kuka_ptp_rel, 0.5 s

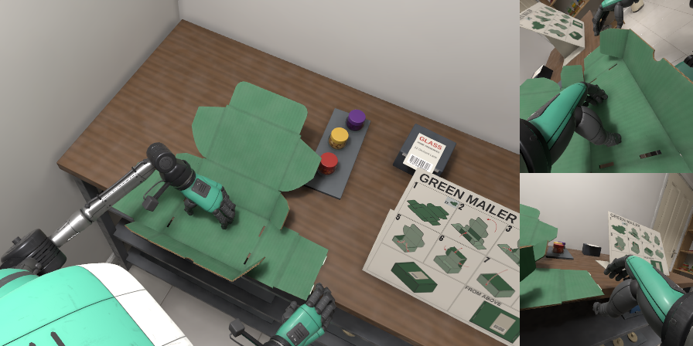R joints -20 30 -30 124 -71 -53 113, 415 -173 20, 75 9 -65, 60 -50 62, 62, tips 15 8 124, 21 85 125, 4 85 125, -13 86 121, -28 88 109. L joints 34 30 -27 90 70 -83 -57, 486 128 17, 1 -1 -100, -11 99 -1, 77, tips 15 0 124, 21 -93 125, 4 -92 125, -13 -94 121, -27 -93 108. Torso joints 270. Base. Camera 39 -180 1124, 48 19 -85, 45 -89 5

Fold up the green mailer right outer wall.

R: PTP_REL {A1 4.50, A2 -2.18, A3 1.33, A4 5.24, A5 12.45, A6 -3.78, A7 -11.12}
R: GRIP(61.9)
L: PTP_REL {A1 0.00, A2 -0.06, A3 -0.05, A4 -0.17, A5 -0.03, A6 0.06, A7 -0.09}
L: GRIP(80.6)
L: SET_middle({middle_x -1.1, middle_y -1.3, middle_z -0.7})
